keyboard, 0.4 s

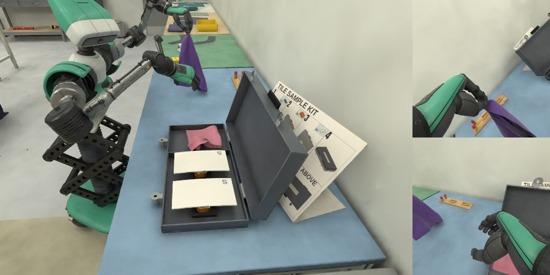R -86 401 961, -7 79 60, 99 -3 15, 47, tips 15 16 125, 21 78 126, 4 78 125, -13 78 122, -28 80 109. L -91 270 1306, 42 90 -14, -86 44 26, 0, tips 15 -40 124, 22 -52 126, 7 -48 125, -12 -47 122, -28 -49 109. Base. Camera 627, 0 58 81, 100 0 0

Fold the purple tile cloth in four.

R> d8 r10 w46 i15 e2 j3 x3 thumb 0 2 0 index 0 -2 0 little 0 -1 0 L> d22 r72 s43 k2 e3 l6
